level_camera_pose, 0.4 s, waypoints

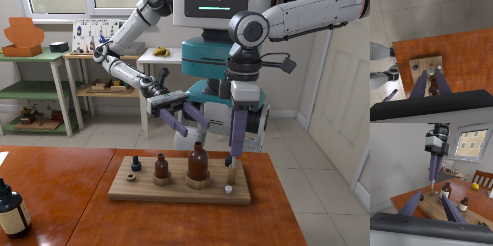R 29 337 637, 58 19 -79, -80 0 -59, 68. L 117 318 507, 0 100 0, -4 0 -100, 30. Base. Camera 446, 0 45 89, 100 0 0
R507584409558519421420500441068 L529580377500600500496500400030 B500500500

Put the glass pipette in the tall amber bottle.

L529580377500600500496500400000
